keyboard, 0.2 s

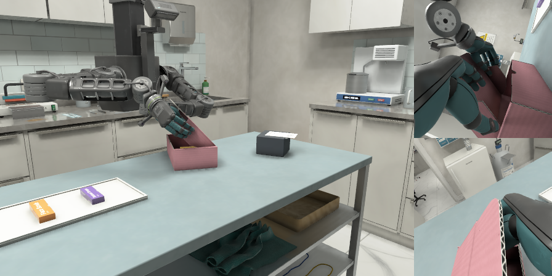R -59 219 1018, 77 62 14, 7 14 -99, 0, tips 16 39 124, 21 51 126, 6 51 124, -12 50 122. L -131 240 1203, 77 51 -39, 6 56 83, 66, tips 15 -5 125, 21 -87 126, 4 -86 126, -13 -85 122. Base. Camera 356, 0 24 97, 100 1 0

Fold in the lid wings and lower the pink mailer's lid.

R> a1 f2 s1 l1 L> a12 r2 w19 e3 j1 z30 thumb 0 7 -2 index 0 -5 0 middle 0 -5 0 ring 0 -8 0
